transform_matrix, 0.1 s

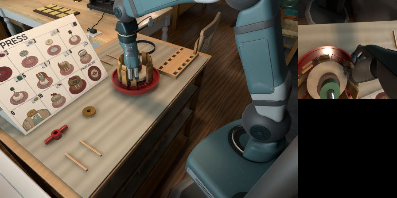R 539 141 126, 54 -29 -79, -69 39 -61, 5, tips 20 60 115, 23 79 94, 4 80 100. Base. Camera -62 453 572, 61 -40 -68, -54 -84 0
matrix: -0.487 -0.690 0.535 0.539 -0.874 0.391 -0.289 0.141 -0.010 -0.609 -0.793 0.126; gripper: 0.005; thumb: 0.020 0.060 0.115; index: 0.023 0.079 0.094; middle: 0.004 0.080 0.100
base: 0.000 0.000 0.000

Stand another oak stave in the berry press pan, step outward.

matrix: -0.486 -0.691 0.535 0.540 -0.874 0.391 -0.289 0.141 -0.010 -0.608 -0.794 0.118; gripper: 0.000; thumb: 0.021 0.067 0.110; index: 0.023 0.078 0.095; middle: 0.004 0.079 0.100
